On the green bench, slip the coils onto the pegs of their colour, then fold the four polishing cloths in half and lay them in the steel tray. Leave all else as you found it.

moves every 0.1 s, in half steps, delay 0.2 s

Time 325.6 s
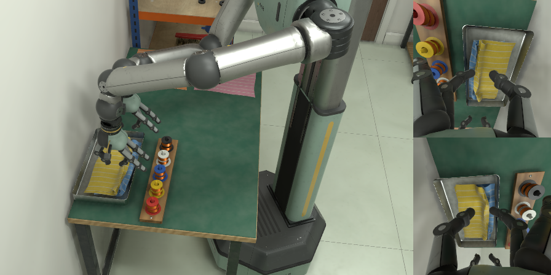C546 R444793550496600501599504490026t500477645i523602629m500521647r477603629e516750604 L438793507497600500401497510025t500523645i523401632m500479647r477398630e507689495

L504500502
R502498502
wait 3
Re494500506
hold
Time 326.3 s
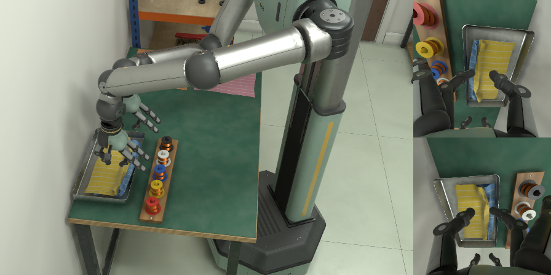C546 R444793550496600501599504490026t500477645i523602629m500521647r477603629e516750604 L438793507497600500401497510025t500523645i523401632m500479647r477398630e507689495

hold
Re492498507
hold
hold
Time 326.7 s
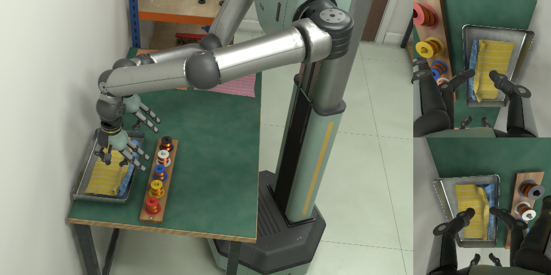C546 R444793550496600501599504490026t500477645i523602629m500521647r477603629e516751606 L438793507497600500401497510025t500523645i523401632m500479647r477398630e507689495

hold
B500500499
B498498491
B495494478
B492491464
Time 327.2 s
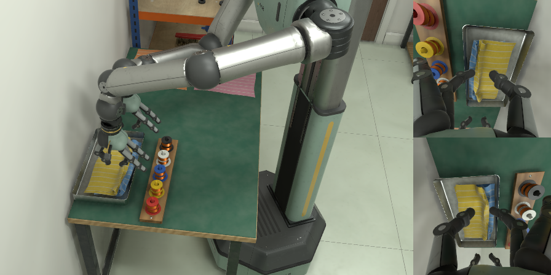C546 R444793550496600501599504490026t500477645i523602629m500521647r477603629e515751607 L438793507497600500401497510025t500523645i523401632m500479647r477398630e507689495

B489488453
B487485443
B485483435
B483482429
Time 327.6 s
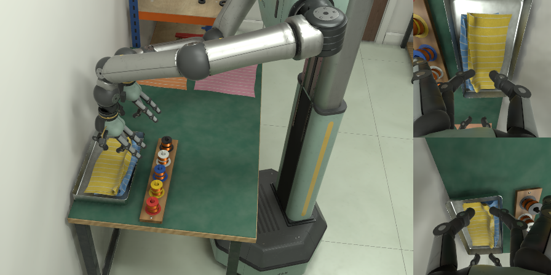C546 R443793574496600501597504478026t500477645i523602629m500521647r477603629e523751624 L432793532497600501403497522025t500523645i523401632m500479647r477398630e498689514

B483482428
B483482427
B484483430
B485485436
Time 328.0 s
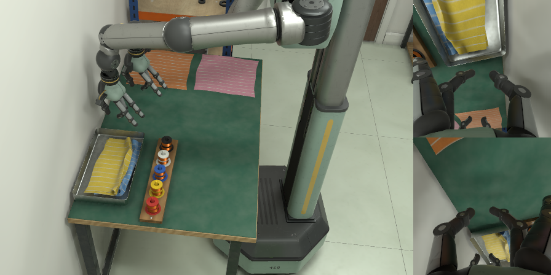C546 R449793615497600502590504457026t500477645i523602629m500521647r477603629e538751646 L429793576497600501410497543025t500523645i523401632m500479647r477398630e490689546

B487487445
B490489455
B493492467
B496495480
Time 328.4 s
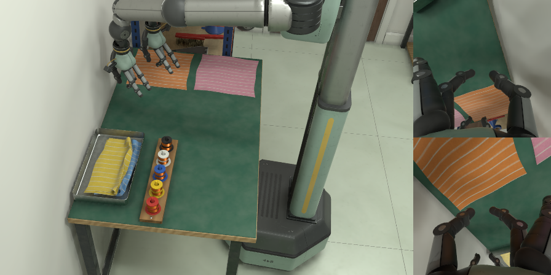C546 R462793649497600502581504441026t500477645i523602629m500521647r477603629e553751662 L435793615497600502419497559025t500523645i523401632m500479647r477398630e489689571

hold
hold
hold
hold
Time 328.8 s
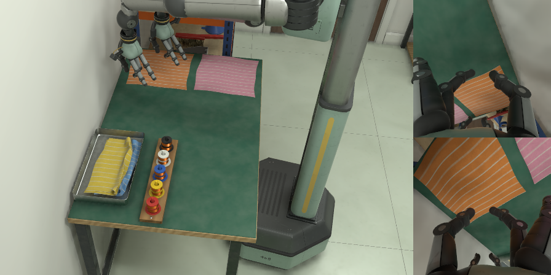C546 R466793657497600502578504437026t500477645i523602629m500521647r477603629e557751664 L437793624497600502422497563025t500523645i523401632m500479647r477398630e489690576

hold
hold
hold
hold
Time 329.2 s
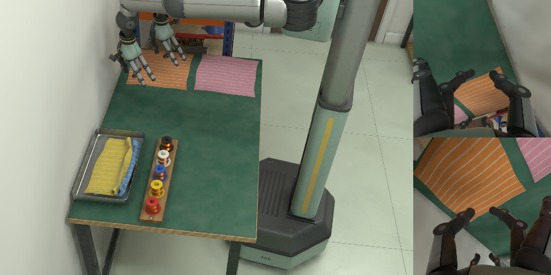C546 R466793656497600503578504437026t500477645i523602629m500521647r477603629e557751664 L437793624497600502422497563025t500523645i523401632m500479647r477398630e489689576

R502500506502496500500t500499500m500501500 L508500503502496500500t500501500m500499500
R503502512504492498500t500497500m500503500 L515502509504492498500t500503500m500497500
R503506522504488496500 L521506515504488496500
R504510528506484496500 L525510520506484496500
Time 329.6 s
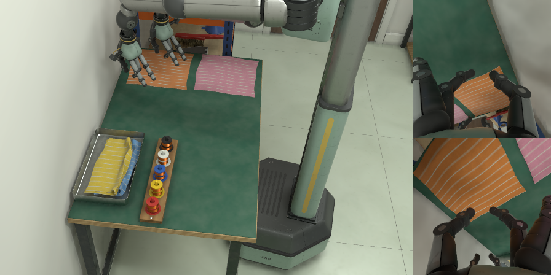C546 R466793657497600503578504438027t500477645i523602629m500521647r477603629e557751665 L438793624497600503422496562026t500523645i523401632m500479647r477398630e489690575

R504514532508482495500 L530512526508482495500
R504512534508482495500 L532512526508482495500
R504510534508480493500 L530510524508480495500
R504512534508480493500 L530510524508480493500
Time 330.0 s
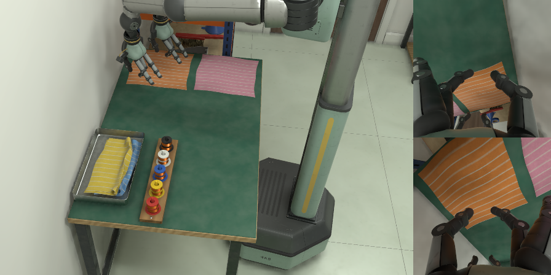C546 R466796663500600507585504448032t500474645i523602629m500524647r477603629e556750667 L442795629500600507415497552031t500525645i523401632m500476647r477398630e489692575

R504512532508482495500 L530512524508482493500
R504512532508480495500 L532512526508480495500
R504510534508480493500 L532512526510480495500
R504510532506482494500 L530512524510482493500
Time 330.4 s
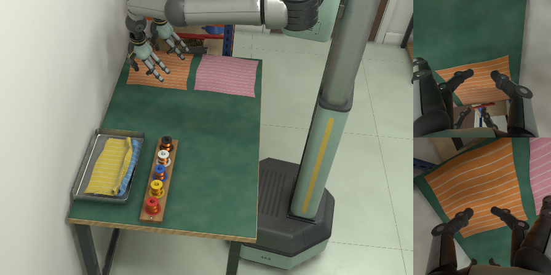C546 R467799671503599514593502463032t500474645i523602629m500524647r477603629e555750672 L449799635503599513407498537031t500525645i523401632m500476647r477398630e489697572

R504512530506482496500 L527512522508480493500
R504512528508480495500 L527510522508480495500
R503510522508480495500 L523510519508482495500
R503508518508484495500 L519510515508484493500
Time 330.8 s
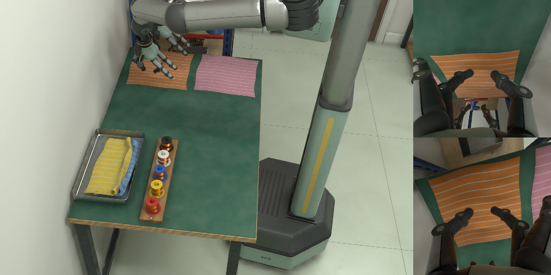C546 R467802678505598520597499477032t500474645i523602629m500524647r477603629e554749676 L455802641505598520403500522031t500525645i523401632m500476647r477398630e490701570

R503516522506490494500 L519516517506490494500
R502524528503496492500 L521524521504496494500
R500528528501500492500 L520528523501500492500
R502528526499502492500 L517528521501502490500
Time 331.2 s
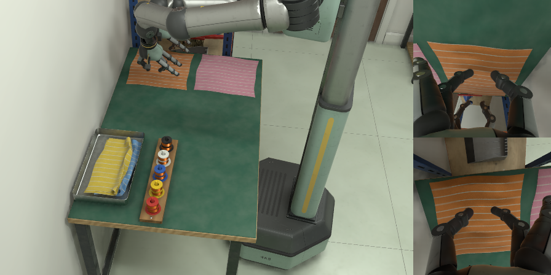C546 R467806684508596526599495487032t500474645i523602629m500524647r477603629e552747679 L459806645507596525401504513031t500525645i523401632m500476647r477398630e492705571

R501524520500502494500 L513524515501502492500
R503516512502502494500 L509518509500502496500
R502506504 L506508504500500498500
hold
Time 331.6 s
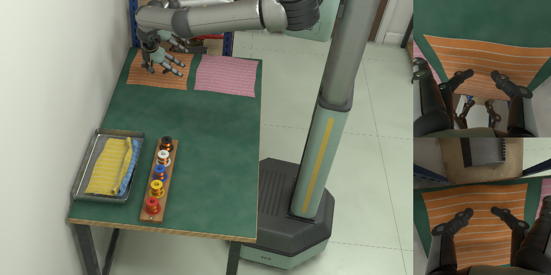C546 R467811689513596526599490487032t500474645i523602629m500524647r477603629e549744680 L462811650513596526401510514031t500525645i523401632m500476647r477398630e495708578

hold
hold
hold
hold
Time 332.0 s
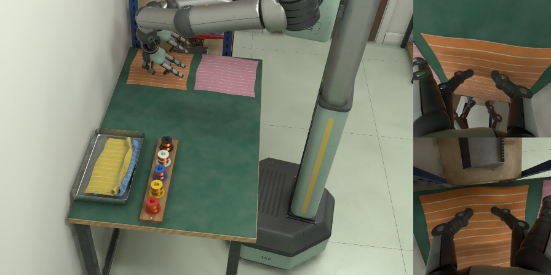C546 R467812689515595526598489486032t500474645i523602629m500524647r477603629e548743680 L462813650514595526402511514031t500525645i523401632m500476647r477398630e496709581

R504508498 L504508496
R504518498 L504516494
R504520498 L504520494
R504518498 L504518494
R502514498 L506514496
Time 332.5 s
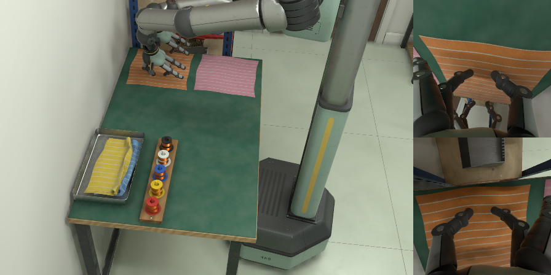C546 R467815689515595526598488486032t500474645i523602629m500524647r477603629e547743680 L462815650514596526402511514031t500525645i523401632m500476647r477398630e496710582

R502510498 L504510498
R502506498 L504508498
R504508500 L506510498
L506510498t500502501
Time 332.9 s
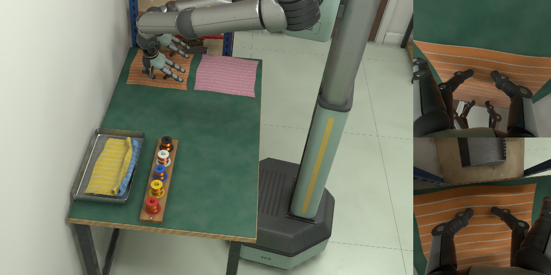C546 R467818689515595526598489486032t500475645i523602629m500524647r477603629e546742680 L462818649514595526401511514030t500524644i523401632m500476647r477398630e498712584

R504508498
Lt500504502
Rt500498501
Lt500505502
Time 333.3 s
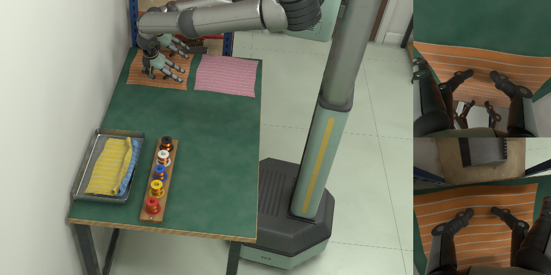C546 R467818689514595527598490485031t500476644i523602629m500524647r477603629e546742680 L462818649513596526401510514029t500523644i523401632m500476647r477398630e498712584

R510506497t500497502 L512506497500502496500t500506502
R514506497498500496500 L516506497500502494500t500506503
R516506497498500494500 L518506497t500506503
R518508497t500498501e494496502 L520506497
R520510497e498498502 L522506497
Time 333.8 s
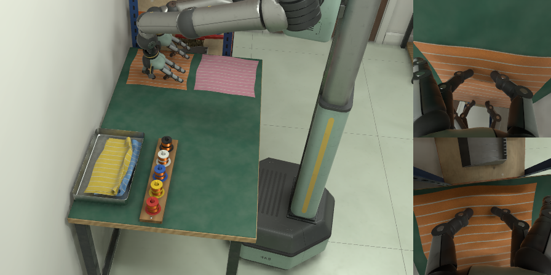C546 R468818689514596526598489485034t500473646i523602629m500524647r477603629e547743680 L463818649514595526402511514032t500526645i523401632m500476647r477398630e498712583

R522510499t500502500 L524508496
R524510498 L526510496
R524510498t500506499 L528510496t500498500
R524510500t500508499 L528510498t500495499
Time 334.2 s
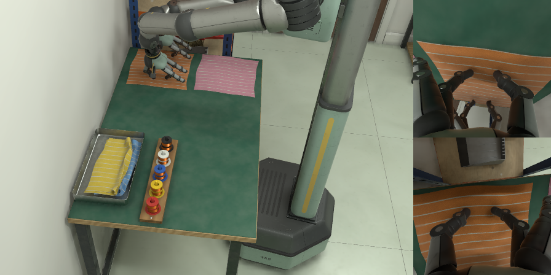C546 R470818688514596526598490485038t500468646i523602629m500524647r477603629e549744681 L464817649513596526401510514038t500532647i523401632m500476647r477398630e496712579

R524510500t500509498 L528510498t500491499
R524510500t500509498 L528510496t500489498
R522510501t500509498 L526510496t500488498
R522508501t500508499 L526510496t500487498
